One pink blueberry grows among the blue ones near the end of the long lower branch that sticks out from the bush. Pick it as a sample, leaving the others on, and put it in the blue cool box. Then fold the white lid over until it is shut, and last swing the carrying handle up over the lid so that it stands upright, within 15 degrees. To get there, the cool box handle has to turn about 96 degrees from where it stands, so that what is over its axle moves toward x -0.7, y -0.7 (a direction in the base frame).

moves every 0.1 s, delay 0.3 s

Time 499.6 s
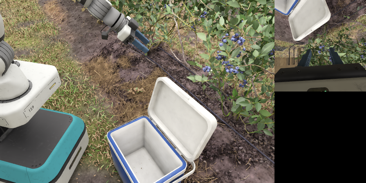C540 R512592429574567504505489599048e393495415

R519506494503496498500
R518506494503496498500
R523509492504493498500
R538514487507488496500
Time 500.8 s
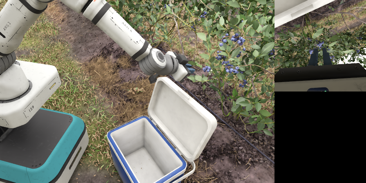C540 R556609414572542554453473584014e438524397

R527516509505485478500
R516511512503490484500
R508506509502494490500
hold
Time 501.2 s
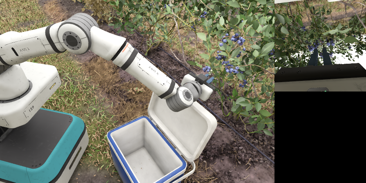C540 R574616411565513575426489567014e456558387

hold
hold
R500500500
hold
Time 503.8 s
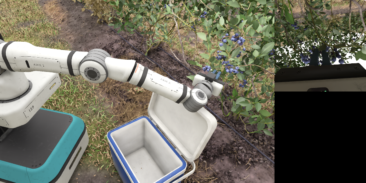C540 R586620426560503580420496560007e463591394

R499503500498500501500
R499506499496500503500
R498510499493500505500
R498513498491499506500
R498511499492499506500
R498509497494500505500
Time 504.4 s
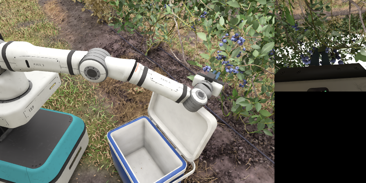C540 R586621426560507580420496561007e463590394

R495503494
R491500488
R486499481
R481496475500501502500
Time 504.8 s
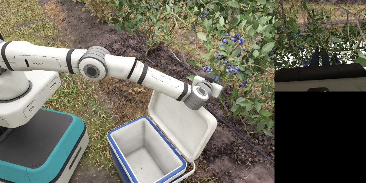C540 R585625425559519579420496560007e463587394

R477490469502503505500
R474483466505507508500
R471484467509514516500
R468488473512520523500
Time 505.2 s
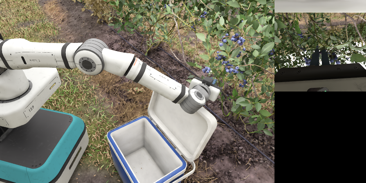C540 R580625418559521578421496561007e462577390

R468494480515524527500
R469499484516526528500
R469502486517526528500
R468501487517527527500
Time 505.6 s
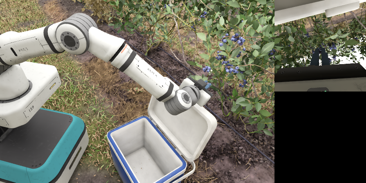C540 R569620405568525569436473572007e454554386

R468504487517528526500
R468507489517528525500
R468512491518529524500
R467516493518530523500
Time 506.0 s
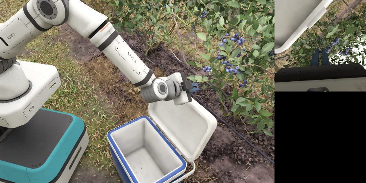C540 R556619399578539549482439577007e444534388

R467521496517530523500
R468526498516530522500
R469532501514531521500
R469537503513531521500
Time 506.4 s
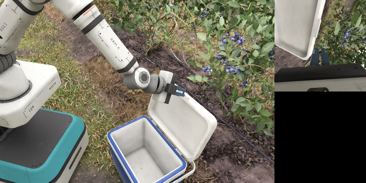C540 R543624395578555529533424555007e436523393

R469540506512531521500
R469541507511532520500
R468541507509533520500
R468542507507533520500
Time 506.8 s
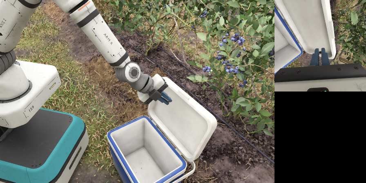C540 R530636395567573511571432516007e434520398

R469543507506533519500
R472547505505534517500
R477553501504534515500
R484558497503533513500
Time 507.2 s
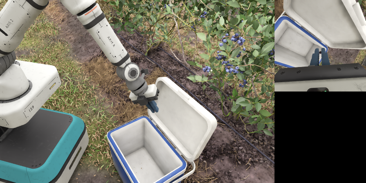C540 R518653398546589495584455471007e438524404

R492558494502529510500
R498551493501523506500
R501537494500515503500
R501523495500509501500
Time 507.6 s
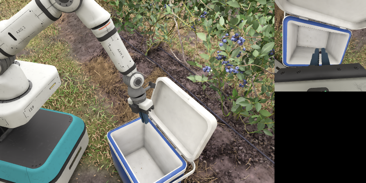C540 R508674398521597485568475431007e449537408

R501511497
R500504499500501500500
hold
hold
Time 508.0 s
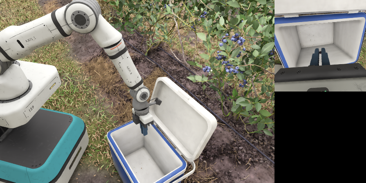C540 R508690396511598482551479416007e456552408

hold
R501506498
R502515497
R504529494
R506540492
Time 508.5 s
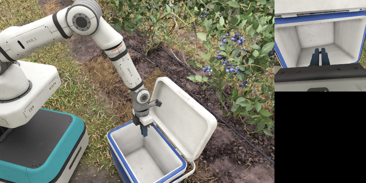C540 R508691396511598482550479416007e457553408

R507551490
R508557490
R507560489
R507561488
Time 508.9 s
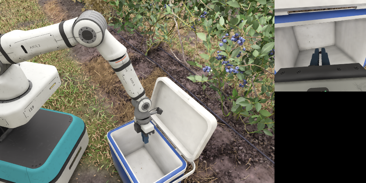C540 R510704393510598482550479416007e460562406

R507560488
R507560489
R507560489
R507559489
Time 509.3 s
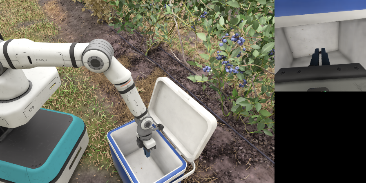C540 R513729389510598482550480416007e464586403

R506552491
R505543493500499499500
R505531494
R503522496
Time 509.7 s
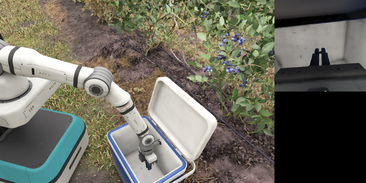C540 R516753384510598482550480416007e461613400

R503514497
R502511498
R501506498
hold
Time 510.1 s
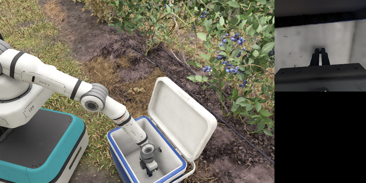C540 R517765382511598482551479416007e455633399

R500500500
hold
hold
R500500500500500500517
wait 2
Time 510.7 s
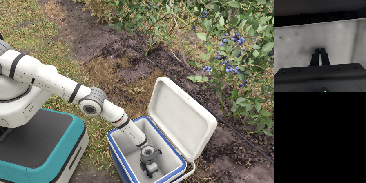C540 R517767381511598482551479416007e452638399

hold
hold
hold
hold
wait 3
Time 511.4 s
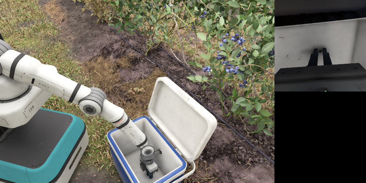C540 R517767381511598482551479416018e452638399

hold
hold
hold
hold
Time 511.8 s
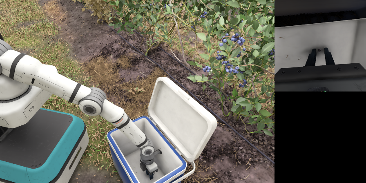C540 R517767381511598482551479416024e452638399

R499493502500500500540
R498484504500500500540
R497469506500500500540
R494459509500500500540
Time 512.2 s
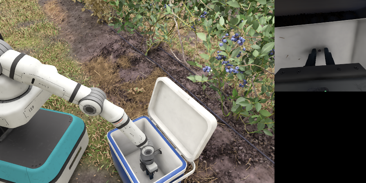C540 R517767381511598482551479416024e452638399

R494448512500500500539
R492442514
R492439514
R491438514
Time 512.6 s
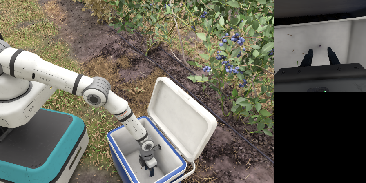C540 R516757384511598482550479416047e459621400

R491439513
R492439513499500501500
R493439511497498502500
R494438508495496504500
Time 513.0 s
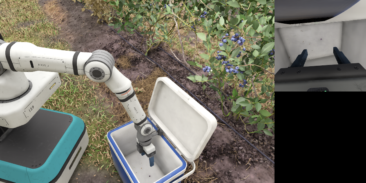C540 R513733389512598482551479416077e464593403

R495437505491493506500
R495438505486490507500
R490446514481486509500
R483455525477483512500
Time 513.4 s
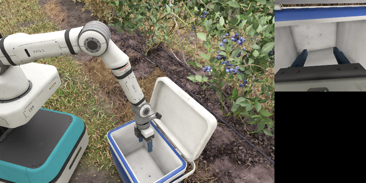C540 R510708394510597479553477419077e462568408

R478465534475481514500
R477471538474480513500
R477475540474480513500
R478475542474481513500
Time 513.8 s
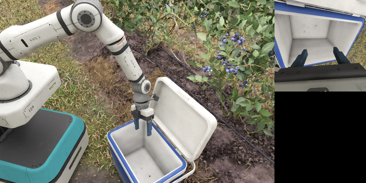C540 R505686400504591458570467437077e456553420

R481475542474481513500
R486475541474481513500
R495476540474480513500
R505478540474480513500
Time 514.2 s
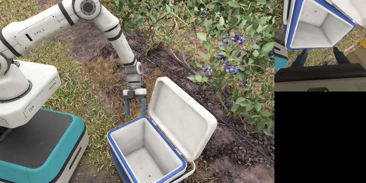C540 R496675416506571430589465472077e451552442

R517481540474480513500
R528482539474481513500
R540483537475481513500
R547485536475481512500
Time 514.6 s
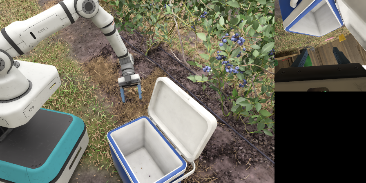C540 R494665432518543412597478509077e444559460

R549487533477482511500
R544490528480484510500
R534492520486488507500
R523496513491492504500
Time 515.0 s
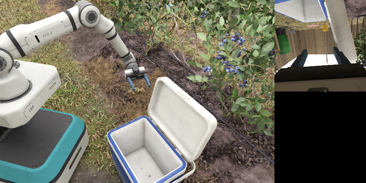C540 R508658448536516408593504537077e442574469

R512498506496496502500
hold
hold
hold
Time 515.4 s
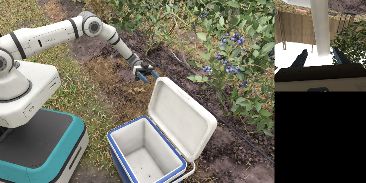C540 R522654457550501414584522549077e443585471

R504500494
R508500488
R512500480
R514500475
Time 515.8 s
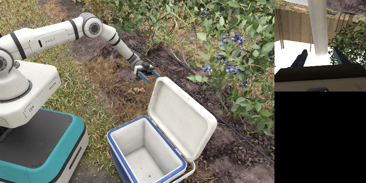C540 R523654458551500414583524550077e443585471

R514500477
R511500483
R506499491
hold
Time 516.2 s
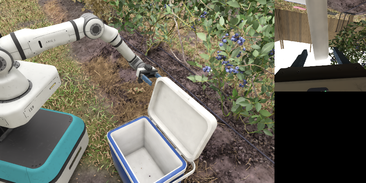C540 R527654451551500414583524550077e446585467

hold
hold
R500500500500500500471
hold
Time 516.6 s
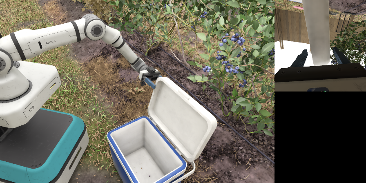C540 R530654446551500414583524550077e448584464

hold
hold
hold
R499500500
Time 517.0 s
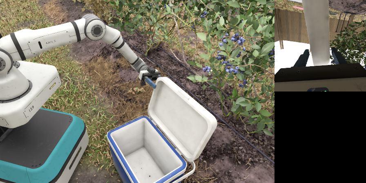C540 R530654446551500414583524550062e448584464

R496499498501500498500
R490497495503500495497
R481494489506500490500
R471492483509500485500
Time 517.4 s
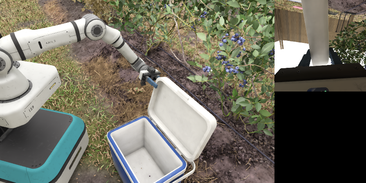C540 R530654446552500414583523550050e448584464

R464493479511500481500
R460496476513500479500
R459500475513501478500
R459504475513501478500
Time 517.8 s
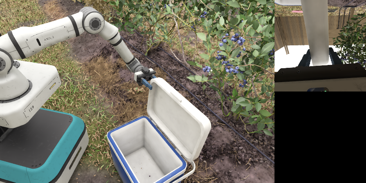C540 R522652441552500415585503552050e447577463

R460508476513501478500
R460512476513501478500
R462516477513501478500
R463520477513501478500
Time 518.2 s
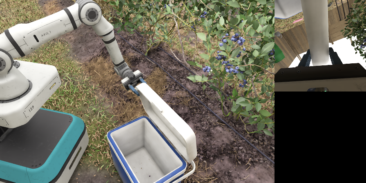C540 R505653431552500415580466549050e445567463

R465524478513501478500
R467528479513501477500
R471531481513501477500
R474535483514501477500
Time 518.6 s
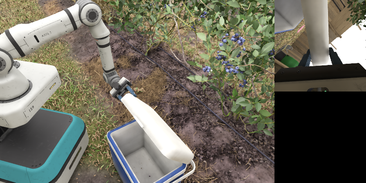C540 R490660422552500415564434539050e445568463

R477537485514500478500
R481539487513500478500
R485536490512500480500
R490531493510500484500
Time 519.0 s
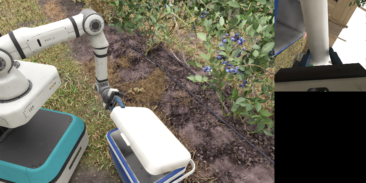C540 R478674415552500414538411524050e447579465

R494524496508500488500
R497518497506501491500
R498512498504500494500
hold
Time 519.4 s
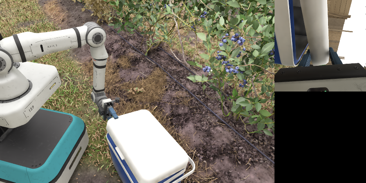C540 R472688411552500415514401509050e447594466

hold
R501499500500500500500
hold
R501499500500500500510
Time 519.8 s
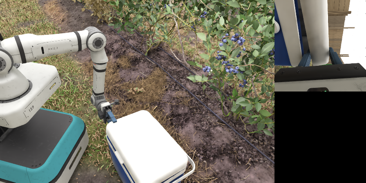C540 R471692411552500414507400504050e447600466

R501499500500500500505
hold
hold
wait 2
R497499505
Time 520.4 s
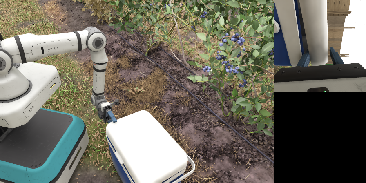C540 R471692411552500414507400504055e447600466

R494498511
R489498518
R487499523
R487502533502499499500
R493506541504498497500
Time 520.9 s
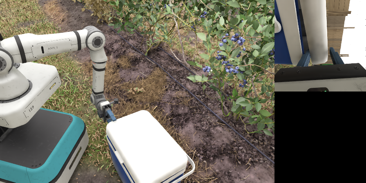C540 R470692413552500414507400504055e445600467

R515514541507496495500
R538521534509495494500
R553524529511494493500
R557525529511493493500
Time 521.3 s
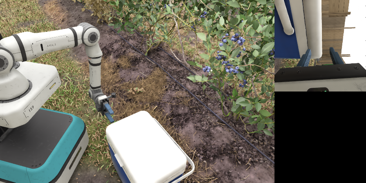C540 R466693427554502416504400501055e437599478

R558525529511493493500
R558525529511493494500
R558525529511493494500
R557525526511493493500
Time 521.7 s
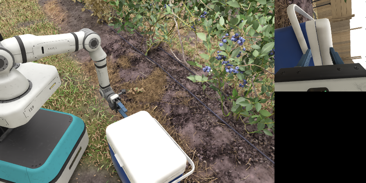C540 R487703440561508421495401487055e438606476

R552524515509494494500
R546521502506495496500
R536517489
R528513482502498500500
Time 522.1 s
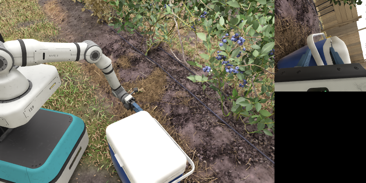C540 R510713451568513427487405472055e439619470

R520508482
R515504486
R507502492
hold
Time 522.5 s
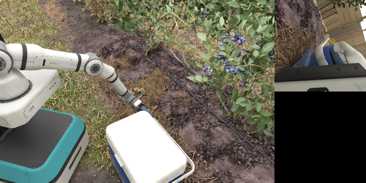C540 R523719447570514430486407467055e439632461

hold
hold
R501499500500500500473
hold
R500500500
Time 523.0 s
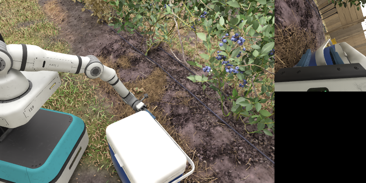C540 R526720444570514430487407467055e441634458

hold
hold
hold
R500495500498501499500
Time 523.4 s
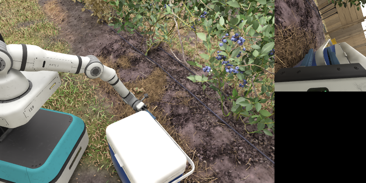C540 R526720444570514430487407467036e441634458

R501488500495503499500
R501479500493506499500
R499470499493509497500
R497463498496512494500
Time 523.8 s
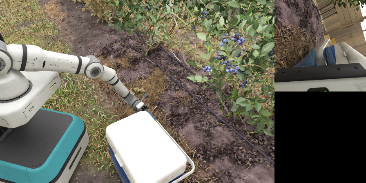C540 R526718444570513430486406469028e441634458

R495460497499514491500
R493460495503515489500
R490462493508515487500
R486464491513514485500
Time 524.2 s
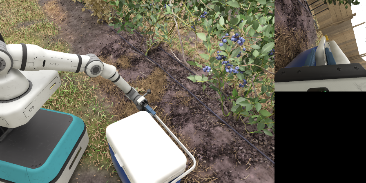C540 R525706443560504420477405478028e441632459

R483466489517513484500
R480469488520514485500
R477472486522515486500
R475475485524515487500
